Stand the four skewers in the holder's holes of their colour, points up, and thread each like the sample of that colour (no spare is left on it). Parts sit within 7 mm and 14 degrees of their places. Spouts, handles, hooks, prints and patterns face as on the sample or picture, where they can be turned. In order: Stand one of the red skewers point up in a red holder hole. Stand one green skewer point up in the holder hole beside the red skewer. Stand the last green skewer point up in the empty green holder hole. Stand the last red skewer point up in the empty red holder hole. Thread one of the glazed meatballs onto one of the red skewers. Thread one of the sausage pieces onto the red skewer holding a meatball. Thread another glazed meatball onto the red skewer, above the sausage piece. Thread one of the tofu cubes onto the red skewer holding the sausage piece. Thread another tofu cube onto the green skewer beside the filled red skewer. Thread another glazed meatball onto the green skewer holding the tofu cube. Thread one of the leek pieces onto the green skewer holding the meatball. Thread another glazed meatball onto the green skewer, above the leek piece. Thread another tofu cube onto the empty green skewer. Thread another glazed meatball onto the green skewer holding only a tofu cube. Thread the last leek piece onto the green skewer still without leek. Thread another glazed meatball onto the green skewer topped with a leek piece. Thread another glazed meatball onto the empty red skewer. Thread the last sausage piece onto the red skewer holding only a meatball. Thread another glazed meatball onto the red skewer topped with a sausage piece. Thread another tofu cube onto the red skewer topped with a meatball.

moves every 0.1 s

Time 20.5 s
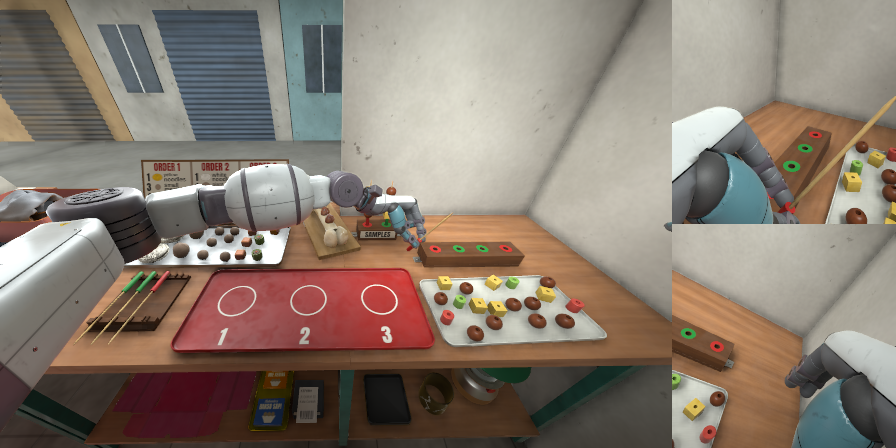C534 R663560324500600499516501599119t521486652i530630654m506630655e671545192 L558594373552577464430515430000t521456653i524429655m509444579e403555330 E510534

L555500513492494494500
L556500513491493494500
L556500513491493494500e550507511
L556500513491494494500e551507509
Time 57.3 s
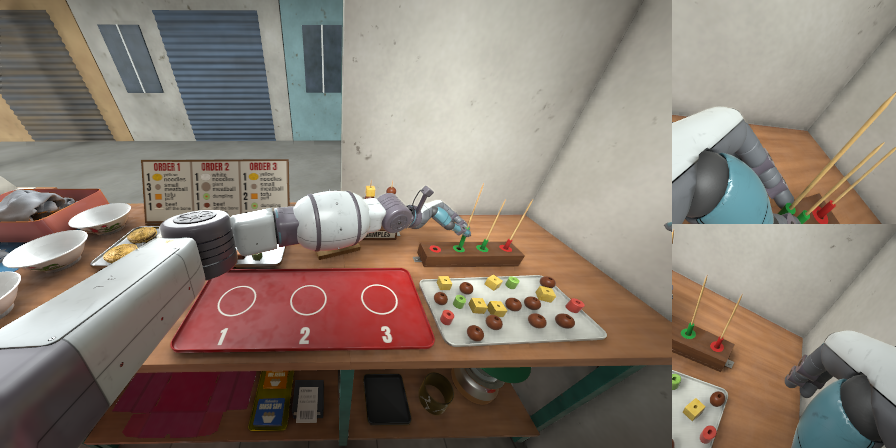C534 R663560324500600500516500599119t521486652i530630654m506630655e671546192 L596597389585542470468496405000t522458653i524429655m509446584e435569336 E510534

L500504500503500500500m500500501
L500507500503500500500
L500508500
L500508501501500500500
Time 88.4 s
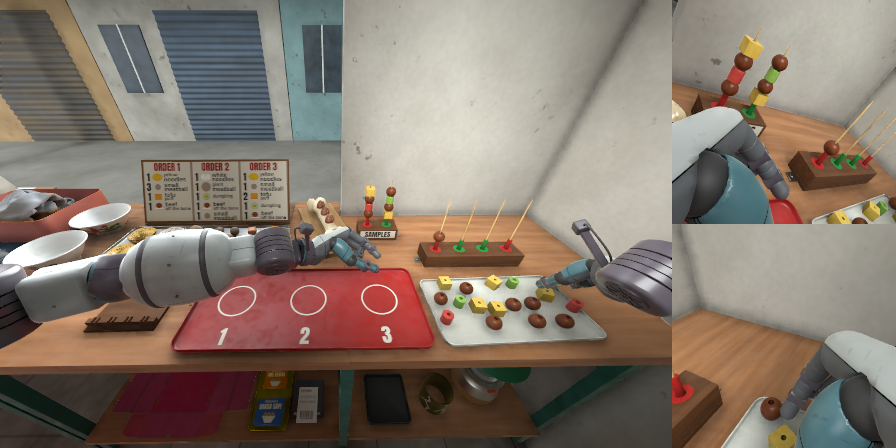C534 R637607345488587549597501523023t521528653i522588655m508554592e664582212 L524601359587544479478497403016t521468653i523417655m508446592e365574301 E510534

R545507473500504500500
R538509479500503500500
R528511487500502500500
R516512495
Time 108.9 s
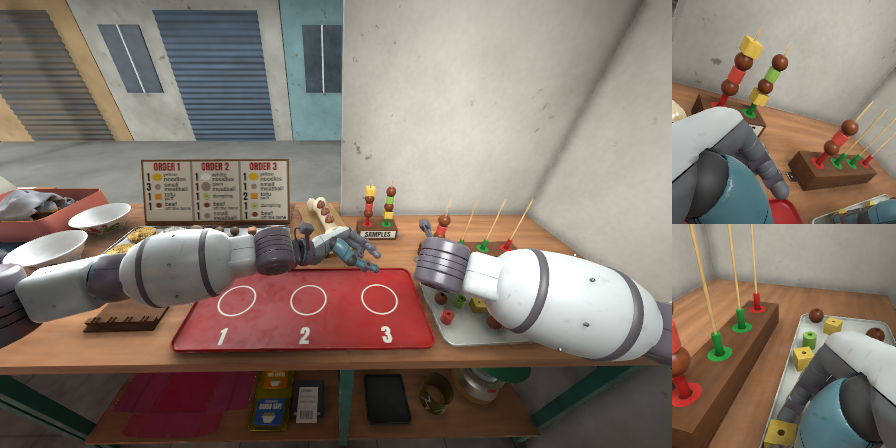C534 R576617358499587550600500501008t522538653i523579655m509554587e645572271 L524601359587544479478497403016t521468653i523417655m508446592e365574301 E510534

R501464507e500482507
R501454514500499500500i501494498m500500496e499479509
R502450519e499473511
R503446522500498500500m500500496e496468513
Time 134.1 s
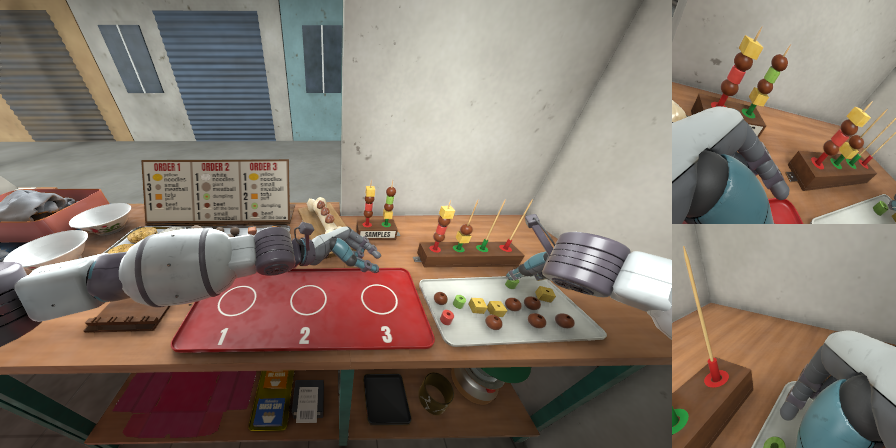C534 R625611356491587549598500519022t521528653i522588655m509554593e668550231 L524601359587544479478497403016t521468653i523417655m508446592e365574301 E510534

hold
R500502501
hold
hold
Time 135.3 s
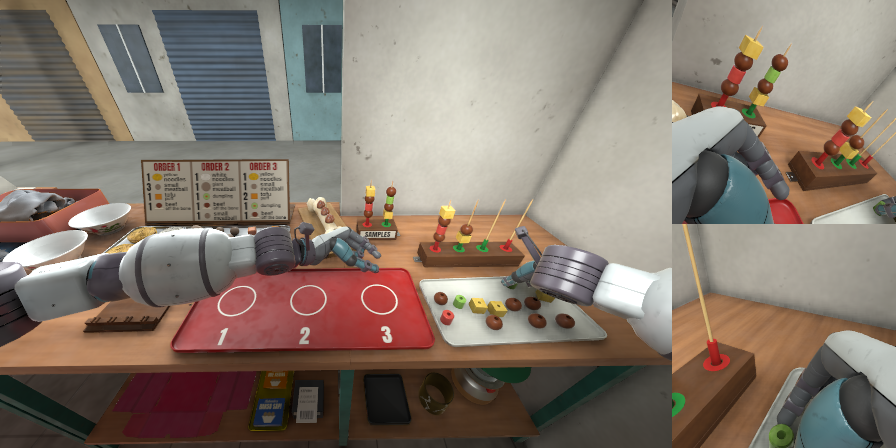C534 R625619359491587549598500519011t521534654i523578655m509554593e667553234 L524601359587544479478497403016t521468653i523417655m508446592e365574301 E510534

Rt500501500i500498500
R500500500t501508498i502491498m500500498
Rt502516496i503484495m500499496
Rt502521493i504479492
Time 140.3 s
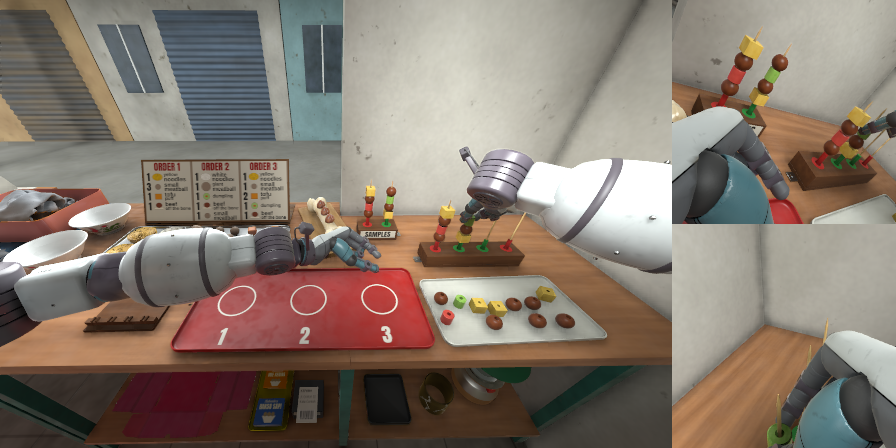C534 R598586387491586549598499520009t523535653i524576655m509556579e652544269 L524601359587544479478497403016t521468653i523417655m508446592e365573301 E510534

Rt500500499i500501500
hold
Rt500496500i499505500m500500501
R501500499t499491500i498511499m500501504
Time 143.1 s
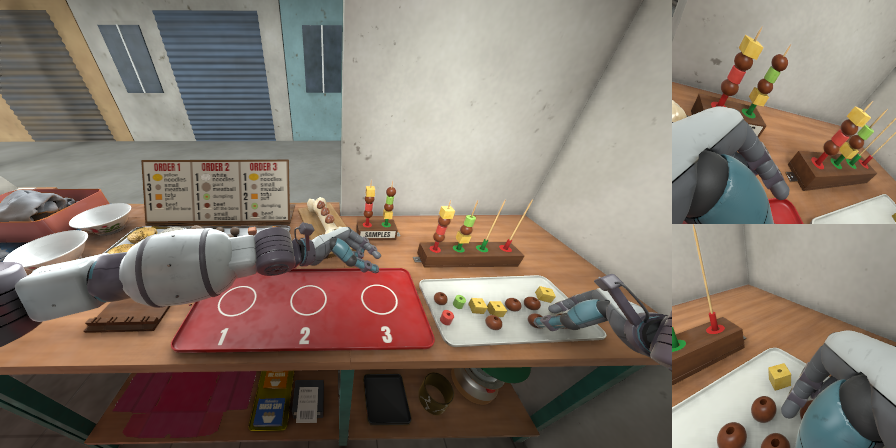C534 R622613328475587543586500551026t521525653i522590655m509555593e671545194 L524601359587544479478497403016t521468653i523417655m508446592e365574301 E510534

R499520504t500504500i500496500
R498520504t500504500i500495500
R498511503t500503500i500496500
R499505501t500503500i501496500
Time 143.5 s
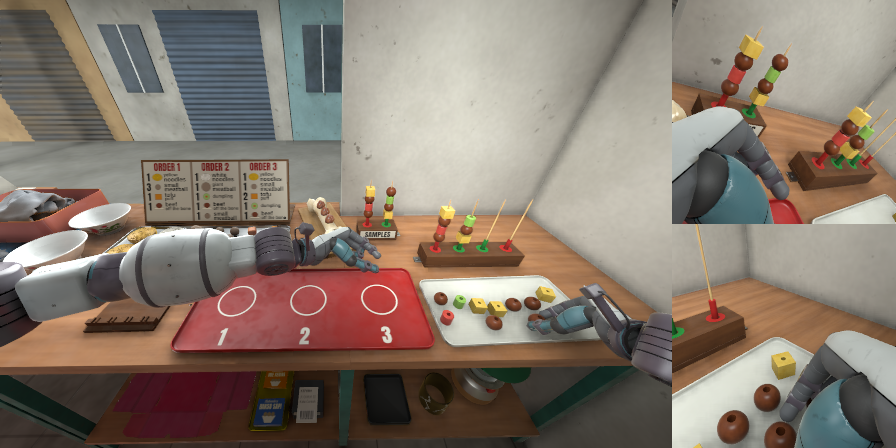C534 R621620329475587543586500551019t521530653i523585655m509555593e671546197 L524601359587544479478497403016t521468653i523417655m508446592e365574301 E510534

Rt500503500i501495500
R500500500t500503500
Rt500503500i500496500
Rt500499500i499500500
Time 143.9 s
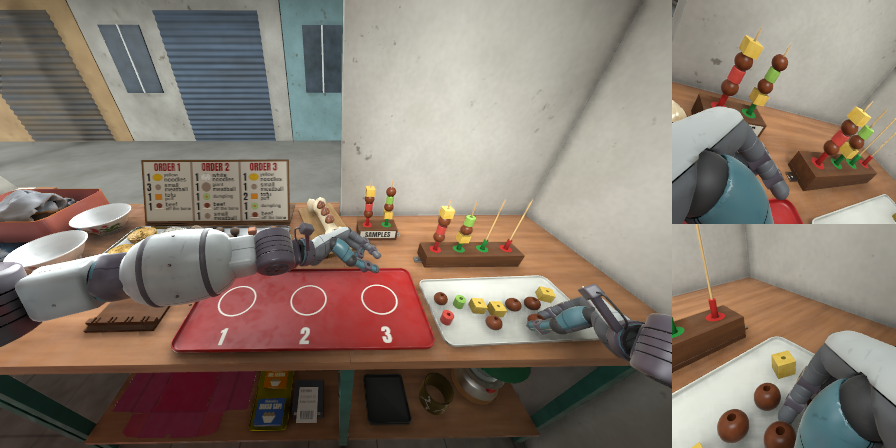C534 R621620329475587543586500551015t522532653i523581655m509555593e671547197 L524601359587544479478497403016t521468653i523417655m508446592e365574301 E510534

Rt500503499i500496499m500500499
Rt500507498i501493498m500500496
R500499500t501510498i502490498
R500494500m500500496
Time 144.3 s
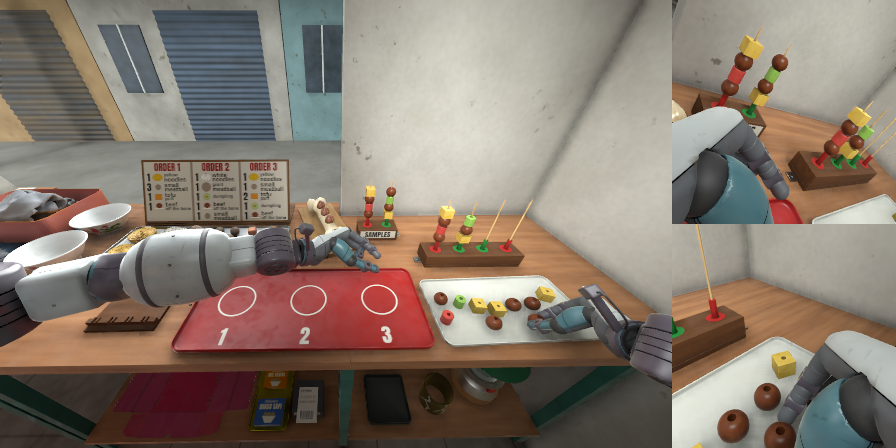C534 R621620329475587543586500551013t522534652i524579654m509555589e671547197 L524601359587544479478497403016t521468653i523417655m508446592e365574301 E510534

R500488501m500500496
R498478505t501510499i501491498m500500496
R495469511500502500500t501510498m500500496
R490464521500504500500i501491498m500500496
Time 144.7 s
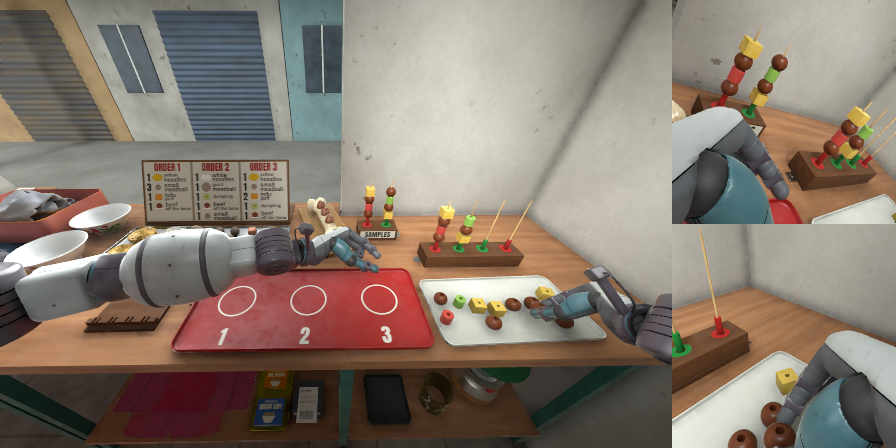C534 R620610332475587543587500549010t522535653i524578655m509555584e671546198 L524601359587544479478497403016t521468653i523417655m508446592e365574301 E510534

R486462530500506500500e500500542
R483462538500506500500t500509498i501490497m500500496e498499553
R483462540500507500500e496495557
R482463540500507500500
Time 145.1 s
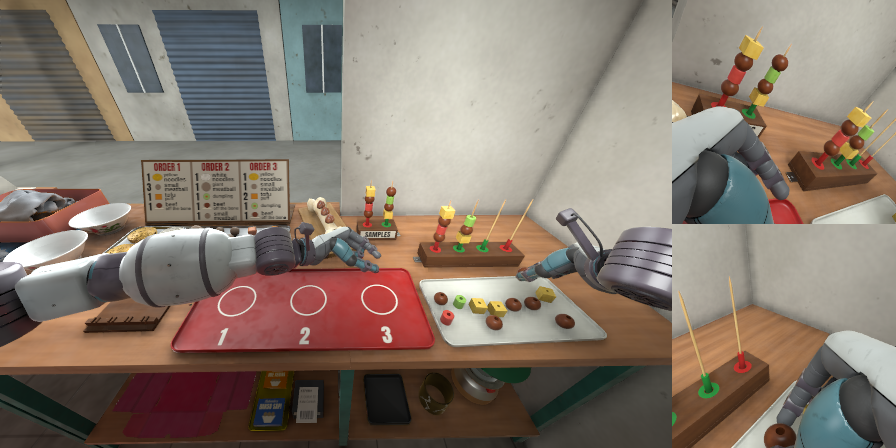C534 R614595347479587545591501541009t521536653i524577654m509555580e670545216 L524601359587544479478497403016t521468653i523417655m508446592e365573301 E510534

R482462540500508499500t501509498m500501498
R482462540500508499500
R482462540500508499500
R483463540500507500500
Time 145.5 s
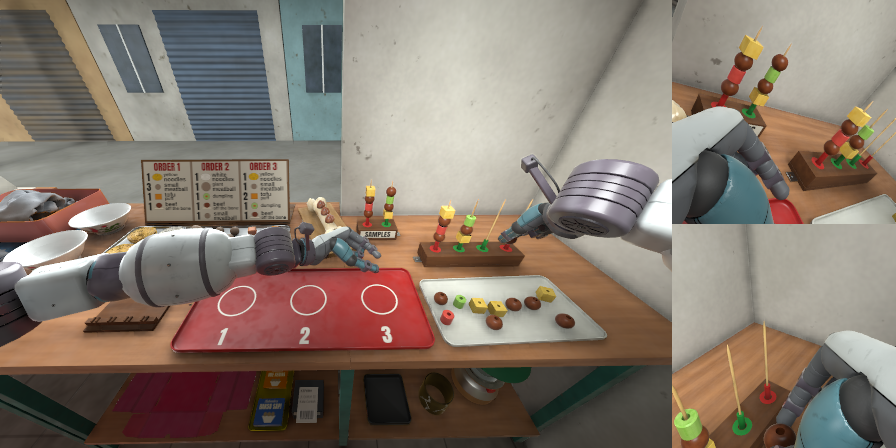C534 R606580363484587547595500531009t521536653i524576654m509556578e666542239 L524601359587544479478497403016t521468653i523417655m508446592e365574301 E510534

R483462539500507500500e480486553
R483464537500507500500e478482550
R484466535500507499500
R488474527500505499500
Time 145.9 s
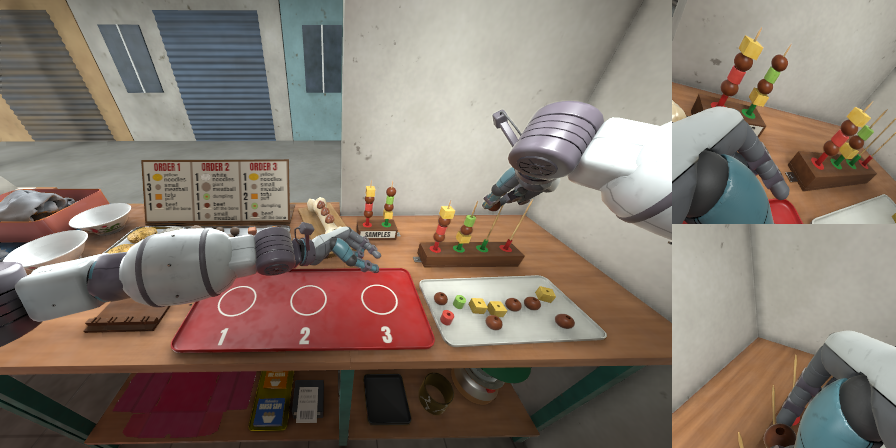C534 R600566377489587548597500522009t521536653i524576654m509556578e657536259 L524601359587544479478497403016t521468653i523417655m508446592e365574301 E510534

R492484518500504500500
R497491509501502500500
hold
hold
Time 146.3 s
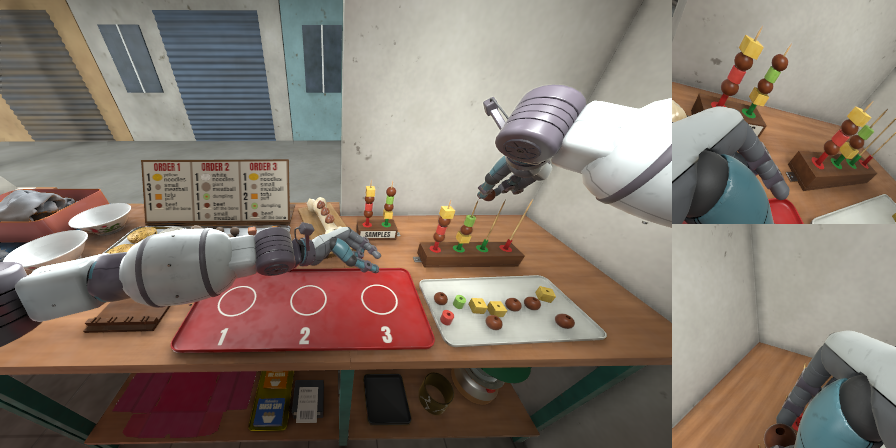C534 R599563381490587549598500520009t521536653i524576654m509556578e653535265 L524601359587544479478497403016t521468653i523417655m508446592e365574301 E510534

hold
hold
R499501504
R499502509
R498503514
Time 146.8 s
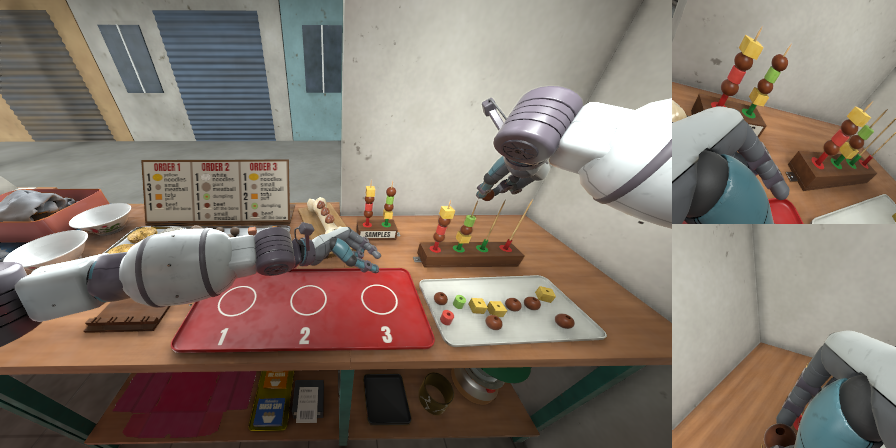C534 R598563382490587549598500520009t521536653i524576654m509556578e653535266 L524601359587544479478497403016t521468653i523417655m508446592e365574301 E510534

R498505516500500501500
R498507512e495501508
R499510506e498500503
R500511501500500500500
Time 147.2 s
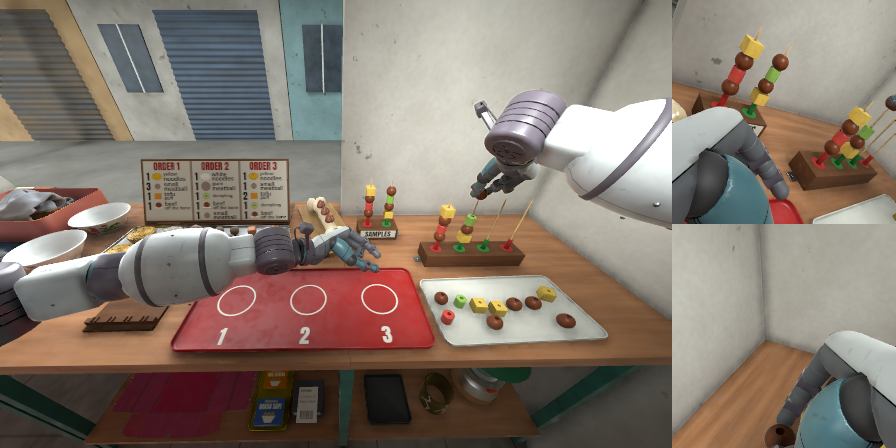C534 R598566387489587548598501520009t521536653i524576654m509556578e651535269 L524601358587544479478496403016t521468653i523417655m508446592e365573301 E510534

R501510500
R501515499
R500517500
R500520501
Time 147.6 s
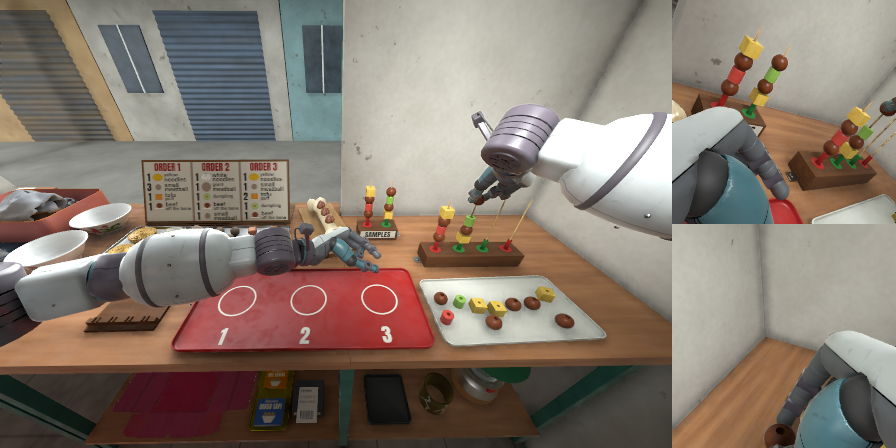C534 R598570387489587549598501520009t522536653i524576654m509556578e651537269 L524601359587544479478497403016t521468653i523417655m508446592e365574301 E510534

R500520501
R500520500
R500520500
R500518500e500504500
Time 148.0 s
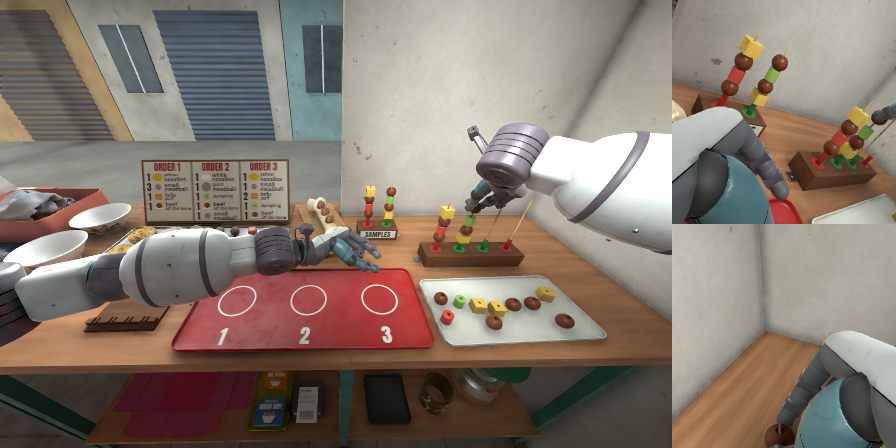C534 R598577387489587549598501520009t522536653i524576654m509556578e652541269 L524601359587544479478497403016t521468653i523417655m508446592e365574301 E510534

R500514500
hold
hold
hold
Rt500505499i500496499
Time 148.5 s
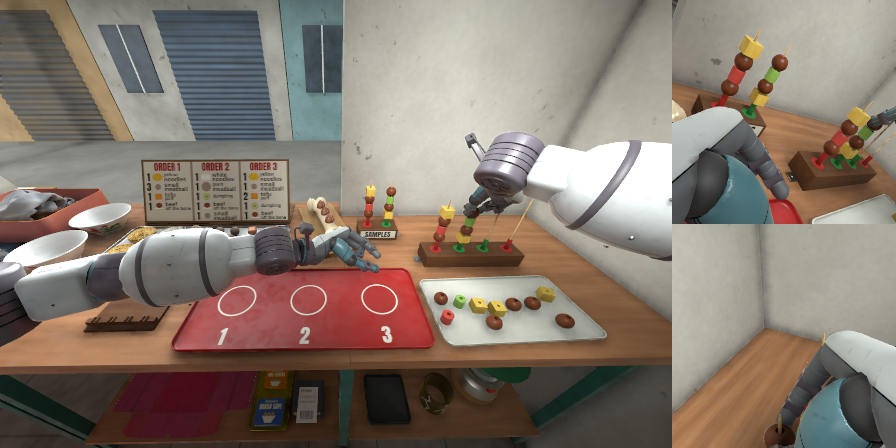C534 R598580387489587549598501520009t522536653i524576654m509556578e652541268 L524601359587544479478497403016t521468653i523417655m508446592e365574301 E510534

R500501501t501500500i500499500
Rt500499500i500501500
hold
Rt500499500i500501500
Ri500501500
Rt499495500i499505500m500500501
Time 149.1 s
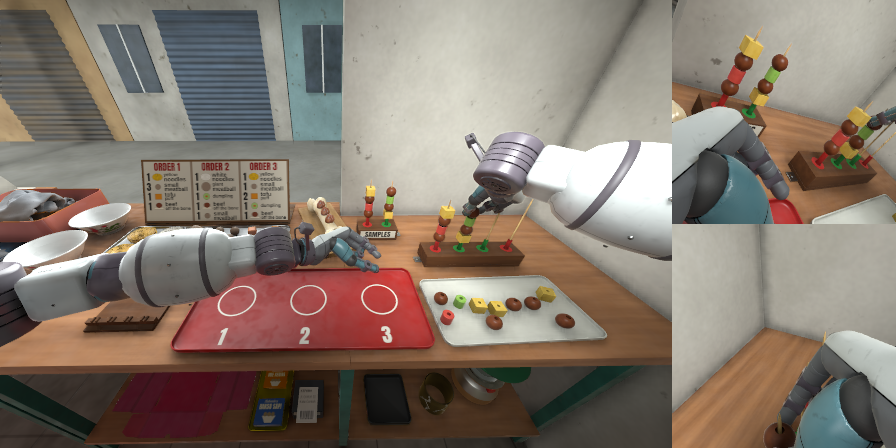C534 R598580387489587548598501520013t522534653i523579654m509556578e652541268 L524601359587544479478497403016t521468653i523417655m508446592e365574301 E510534

Rt499492500i498510500m500499506
R500500496i499510500m500499507
R502500491t499497500i499505500m500500507
R505500483500501500500m499500507
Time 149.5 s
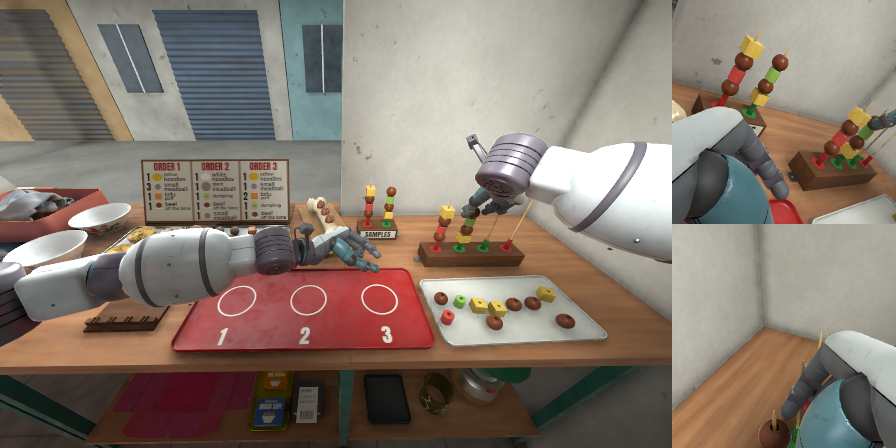C534 R598580385489587548598501520024t521527653i522589654m509555586e652541267 L524601359587544479478497403016t521468653i523417655m508446592e365573301 E510534

R510501476500502500500t500501500m499500507
R517507471500504500500m500499505
R524515469500507500500m500500503e515503472
R530523469499510500500e514505473
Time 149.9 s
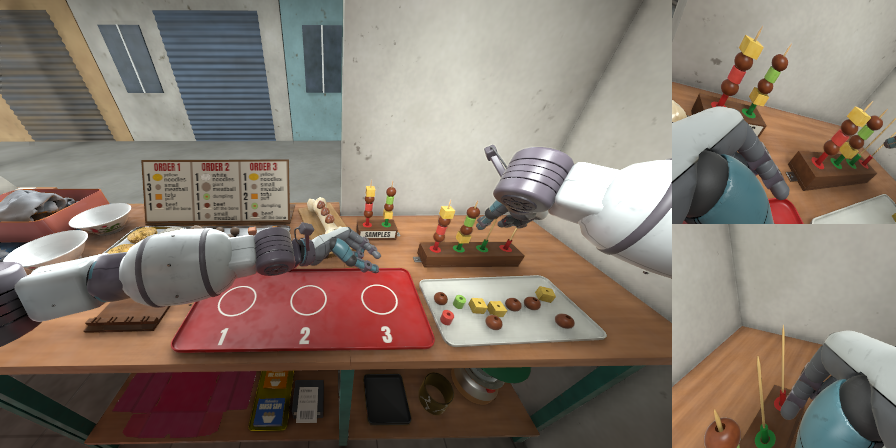C534 R604583375492587549599501515023t521527653i522588654m509554592e657543259 L524601359587544479478497403016t521468653i523417655m508446592e365574301 E510534

R534525469499511500500e513506472
R535529469499511500500m500500501e512510472
R535526470500512499500e512509471
R535529468500512499500e509509474
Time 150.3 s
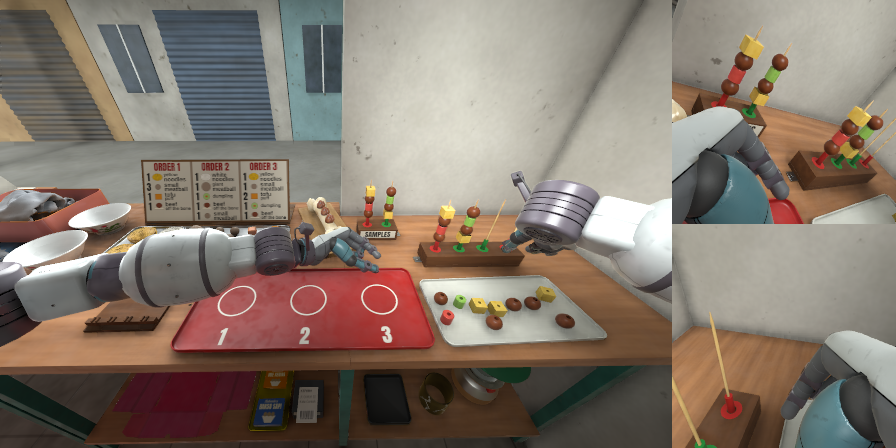C534 R620595361501587550600500497023t521527653i522588654m509554593e663546247 L524601359587544479478497403016t521468653i523417655m508446592e365574301 E510534

R535527469500512499500e509507473
R535528470499512500500e510506471
R533528472499511500500e507507475
R529527478500509500500e505506480
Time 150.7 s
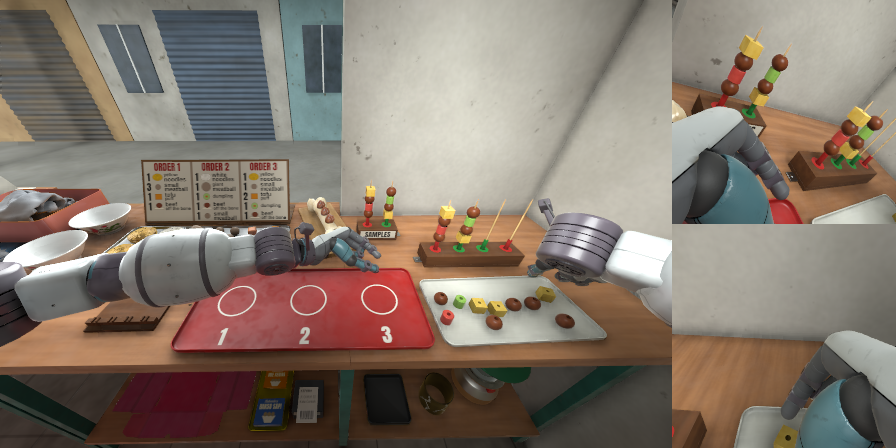C534 R634606349509587549598500482023t521527653i522588654m509554593e666549236 L524601359587544479478497403016t521468653i523417655m508446592e365574301 E510534

R522525486500507500500e503506487
R514519494500505500500e501505495
R507512500e499502502
R502507502e499501503
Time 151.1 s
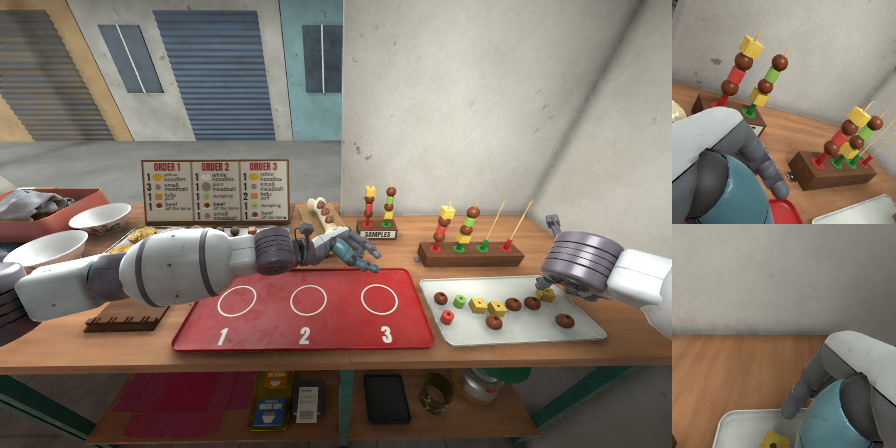C534 R640613347512587549597500476023t521527653i522588654m509554593e667550233 L524601359587544479478497403016t521468653i523417655m508446592e365573301 E510534

hold
hold
hold
hold
R500510502t500502500i500498500
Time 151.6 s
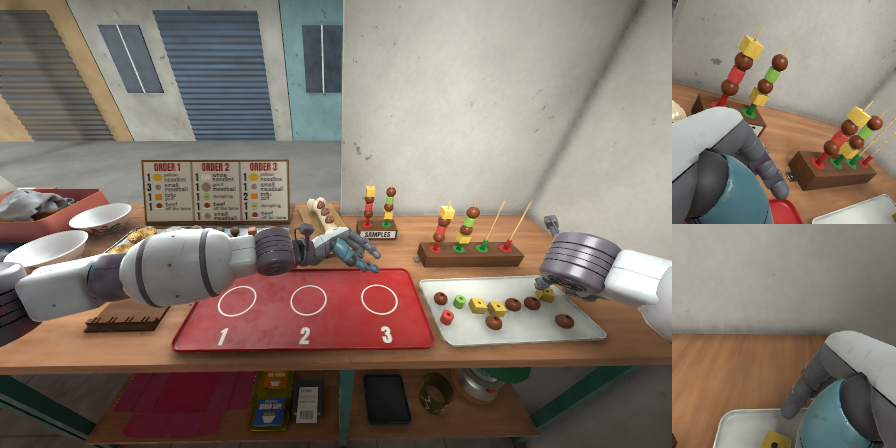C534 R640613347512587549597500476023t521527653i522588654m509554593e667551233 L524601359587544479478497403016t521468653i523417655m508446592e365574301 E510534

R501518504t500504500i500497500
R501519504
R501512503t500503500i500497500
Rt500503500i500497500
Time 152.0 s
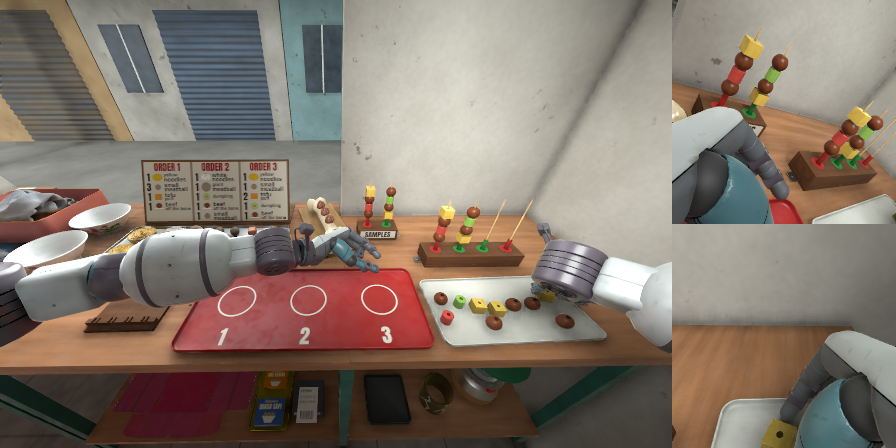C534 R640619349512587548597500476018t522531653i522586654m509554593e666553235 L524601359587544479478497403016t521468653i523417655m508446592e365574301 E510534

Ri500497500
Rt500503500i501497500
Rt500503500i501497500
Rt500503500i500497500
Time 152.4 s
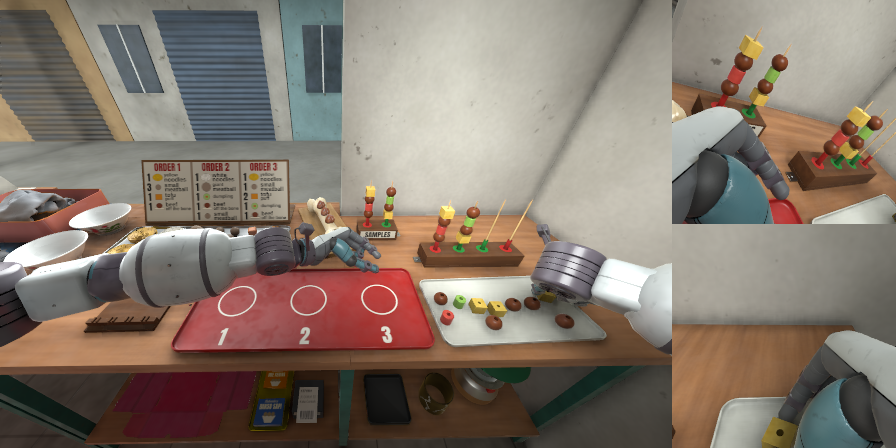C534 R640620349512587549597500476013t522534653i523582654m509554593e666553235 L524601359587544479478497403016t521468653i523417655m508446592e365574301 E510534

Rt500503500i500497500
Rt500501500i500499500
Rt500504499i500496499m500500497
R500495500t500506498i500494498m500499496
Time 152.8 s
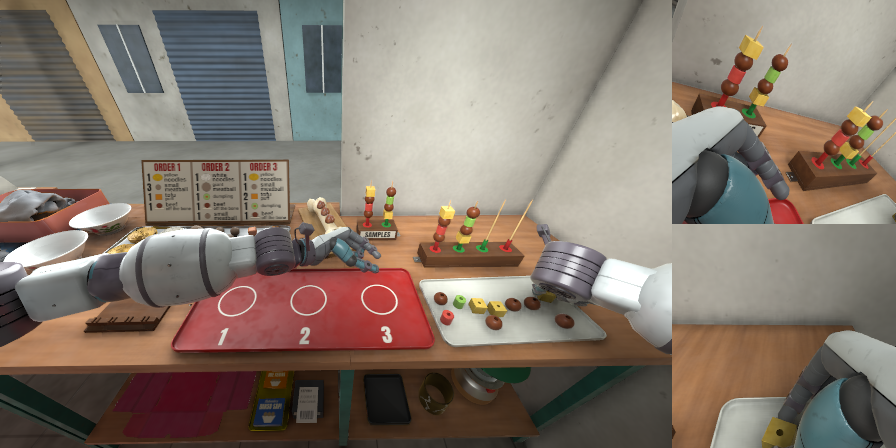C534 R640620349512587549597500476011t522536653i523581654m509554591e666553235 L524601359587544479478497403016t521468653i523417655m508446592e365574301 E510534

R500488501
R497476504500499500500t501506499i501494499m500500496
R494467509500497500500m500500496e500489504
R489460516500495500500m500500496e498488510
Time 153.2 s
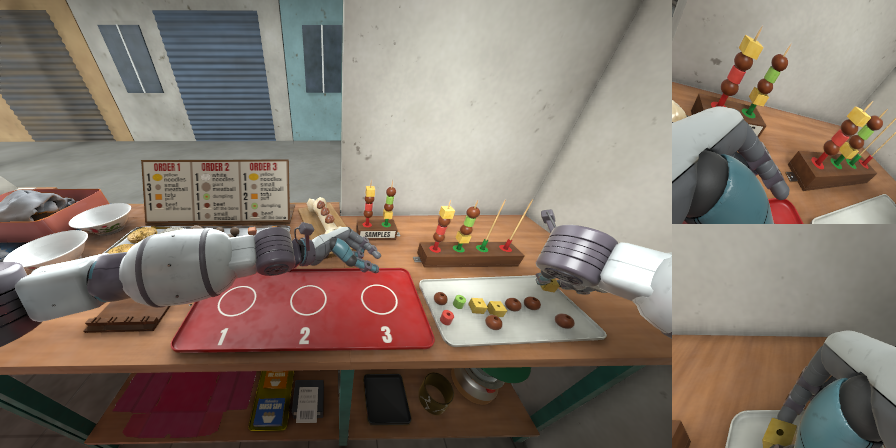C534 R639609351510587549598500479009t521537653i523579654m509554586e666551235 L524601359587544479478497403016t521468653i523417655m508446592e365574301 E510534

R485457522500493500500i501494499m500500496e497487514
R481456527500491500500t501506499m500500496e495488518
R480456529500490500500e494487520
R480455529500490500500i501494499m500500496e493486521
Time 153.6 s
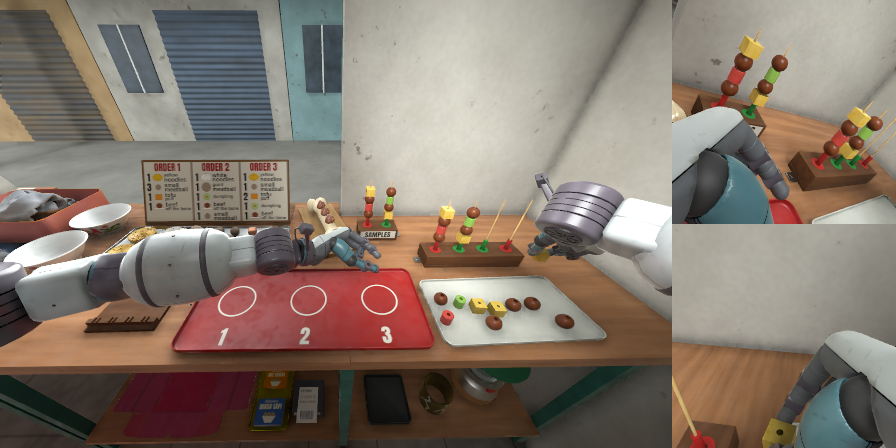C534 R631592362504587549600500491007t522538653i524579655m509554582e665546242 L524601359587544479478497403016t521468653i523417655m508446592e365574301 E510534

R480456528500490500500e492486522
R480455528500491500500e492486522
R480456528500491500500t500507499i500493498m500502499e492486521
R481457528501491500500e491486521
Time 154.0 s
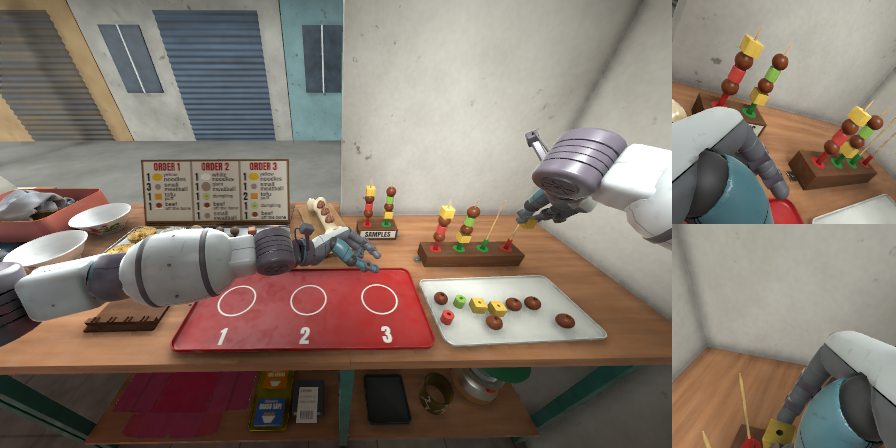C534 R622574373498587549600500504007t521538653i523578655m509555579e661540250 L524601359587544479478497403016t521468653i523417655m508446592e365574301 E510534

R483460526501491500500e491487519
R487471519500493500500e493488514
R491480513500495500500e494492511
R496490506501498500500
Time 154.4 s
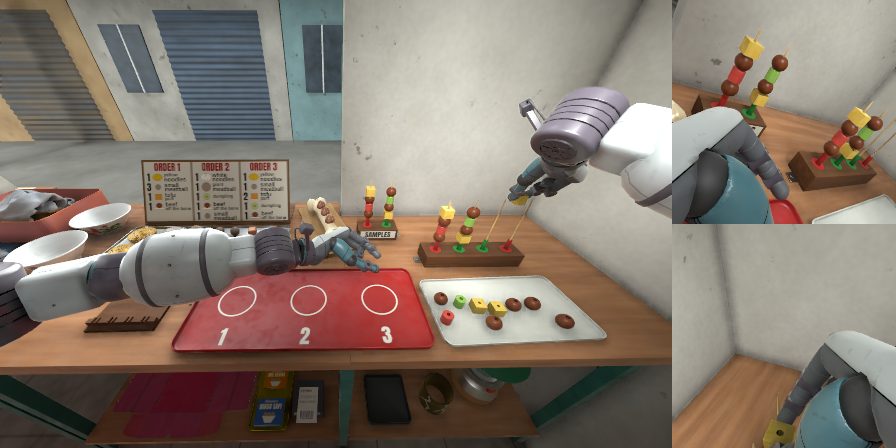C534 R617563380494587549599500512007t521539653i523578654m509556579e658535257 L524601359587544479478497403016t521468653i523417655m508446592e365574301 E510534

R498497502
R500500500
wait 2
R500501504
R499501509t502506498
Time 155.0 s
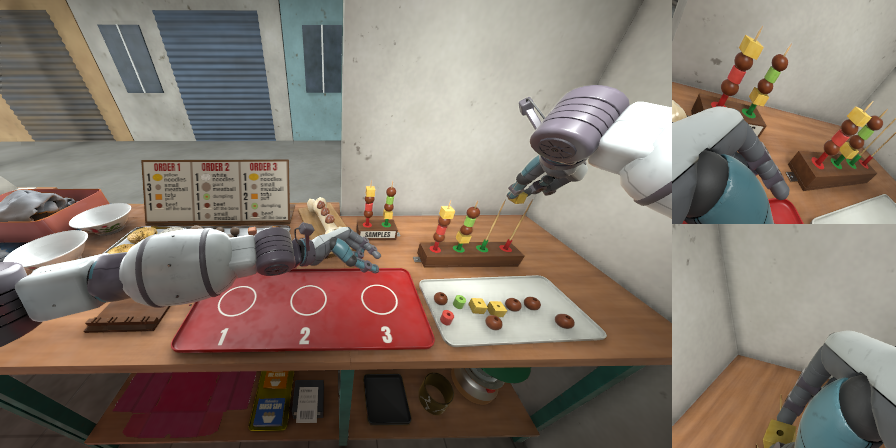C534 R617563381494587549599500512007t521539653i523578654m509556579e658536257 L524601359587544479478497403016t521468653i523417655m508446592e365574301 E510534

R498502515500500501500
R498503517501500501500
R499506514501500501500
R499507508
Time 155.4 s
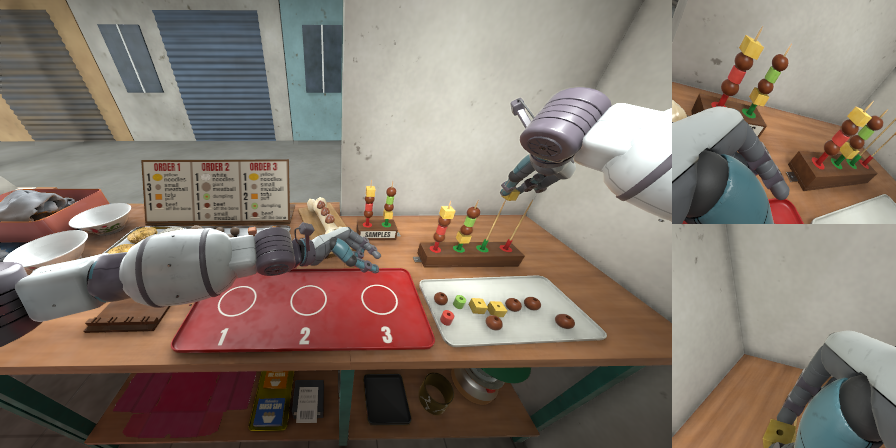C534 R616564387493586550599501512007t522539653i523578654m509556579e656536261 L524601359587544479478497403016t521468653i523417655m508446592e365574301 E510534

R499508503
R500509500
R500511500e502501497
R500511500
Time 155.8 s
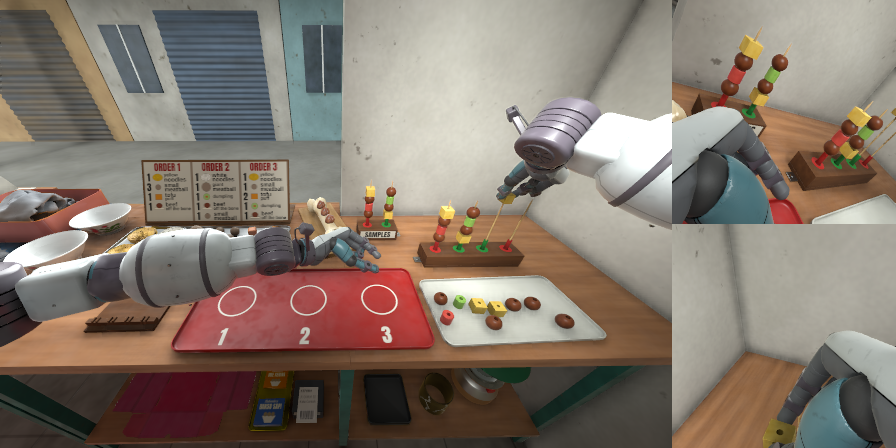C534 R616567387493586550599501512007t522539653i523578654m509556579e656538262 L524601359587544479478497403016t521468653i523417655m508446592e365574301 E510534

R500512500
R500513500
R500515500
R500516500
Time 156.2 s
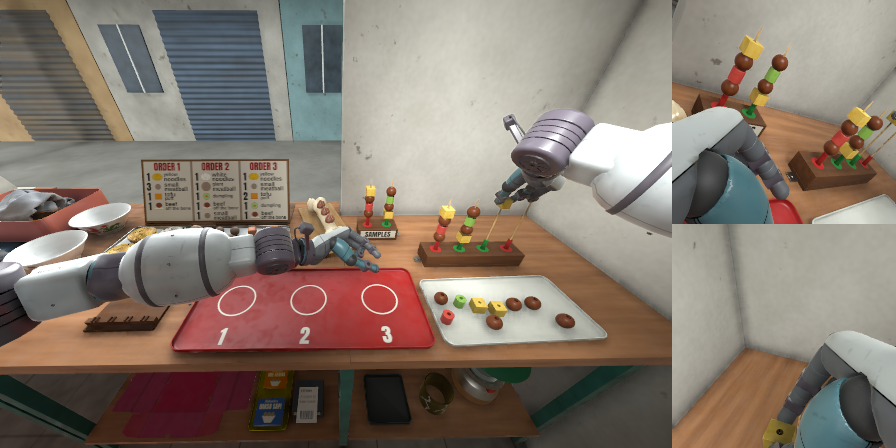C534 R616572387493586550599501512007t522539653i523578654m509556579e656539261 L524601359587544479478497403016t521468653i523417655m508446592e365573301 E510534

R500516500
R500516500
R500516500
R500516501
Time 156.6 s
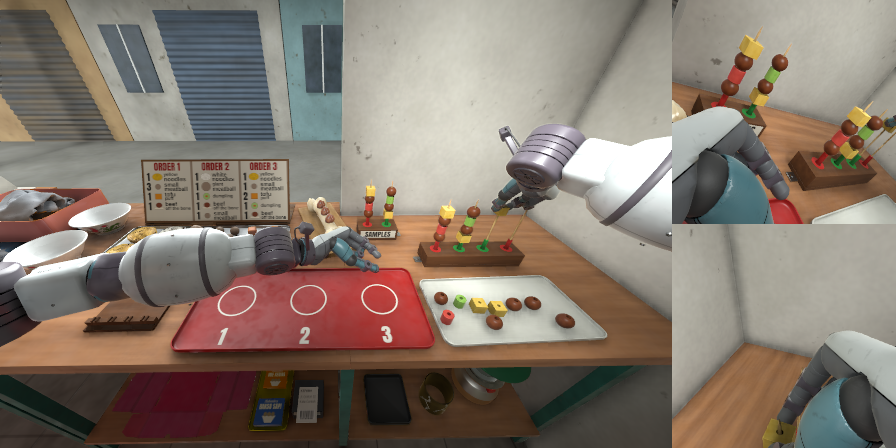C534 R616578387493586550599501512007t522539653i523578654m509556579e656541261 L524601359587544479478497403016t521468653i523417655m508446592e365573301 E510534

R500516501e500503500
R500516500
R500515500
R500516500
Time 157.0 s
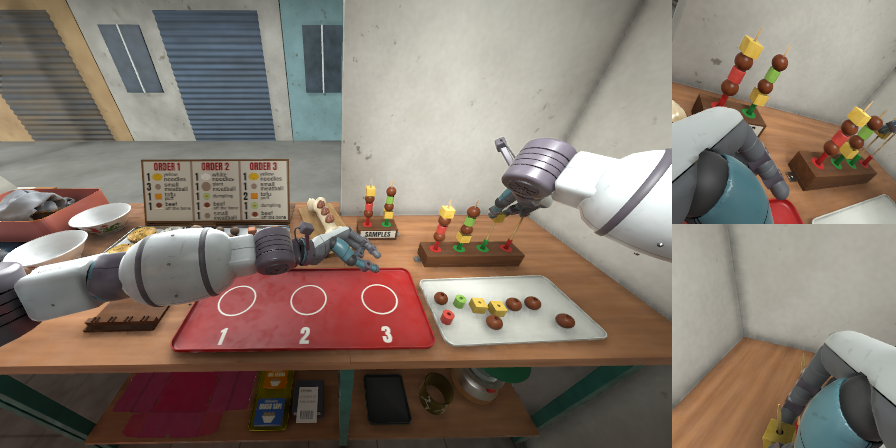C534 R616583387493586550599501512007t522539653i523578654m509556579e656543261 L524601359587544479478497403016t521468653i523417655m508446592e365573301 E510534

R500516501
R500516501
R500515500
R500516500
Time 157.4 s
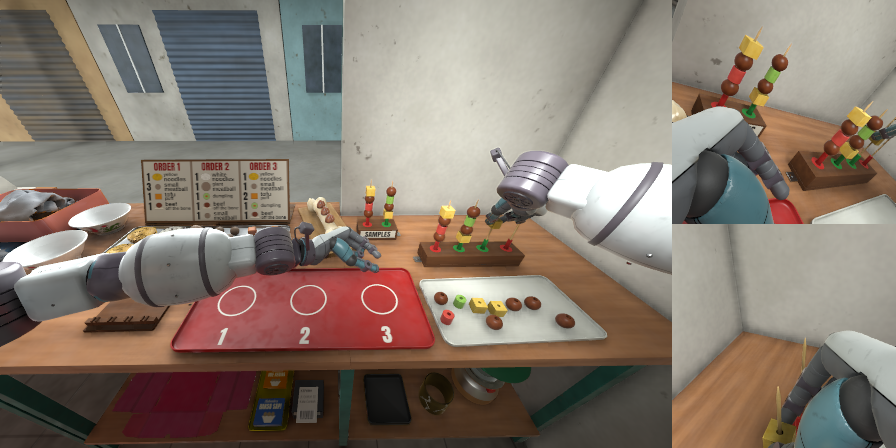C534 R616589387493586550599501512007t522539653i523578654m509556579e656545261 L524601359587544479478497403016t521468653i523417655m508446592e365573301 E510534

R500515500e499503501
R500516500e500501500
R500515500e499503501
R500516500
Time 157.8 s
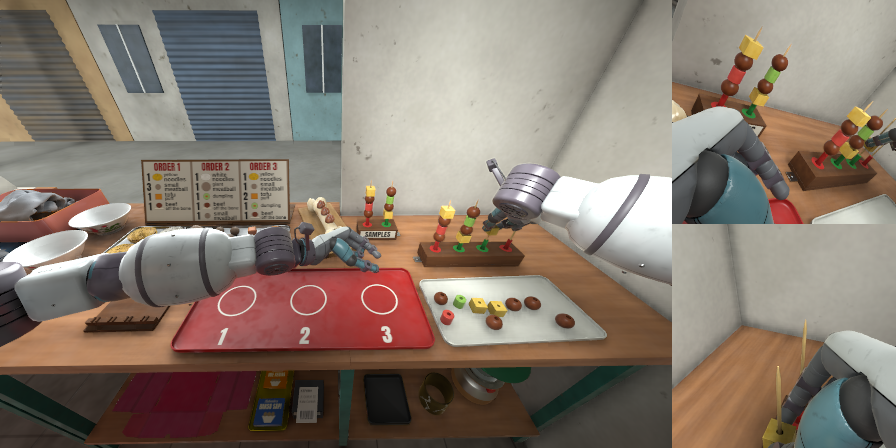C534 R616594387493586550599501512007t522539653i523578654m509556579e656547261 L524601359587544479478497403016t521468653i523417655m508446592e365574301 E510534

R500515501
R500516500
R500512501
R500509500
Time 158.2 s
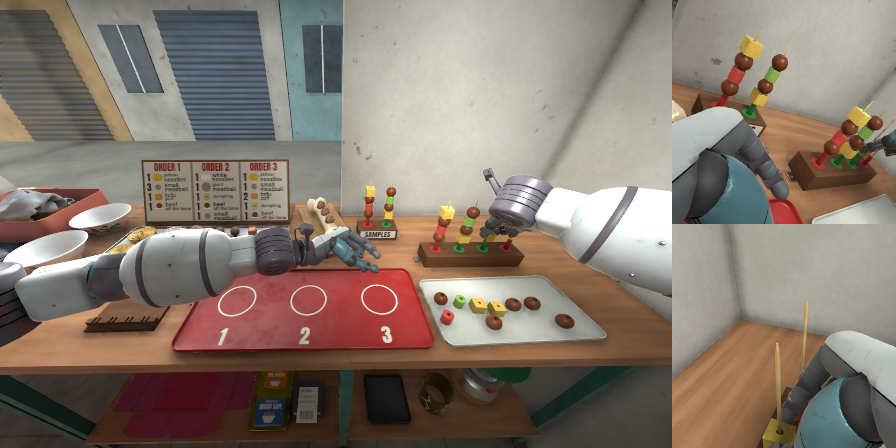C534 R616600387493586550599501512007t522539653i523578654m509556579e656549261 L524601359587544479478497403016t521468653i523417655m508446592e365574301 E510534

R500506500
hold
hold
R500500501t500505499i501495499
Rt500502500i500498500
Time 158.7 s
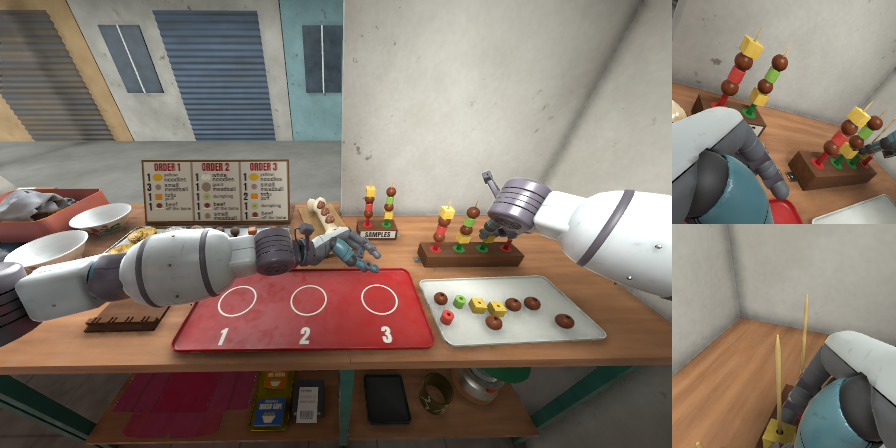C534 R616601387493586550599501512007t522539653i523578654m509556579e656550261 L524601359587544479478497403016t521468653i523417655m508446592e365574301 E510534

Rt500499500i500501500
R500500500
Rt500499500i500501500
Rt500499500i500501500
Rt500497500i499503500
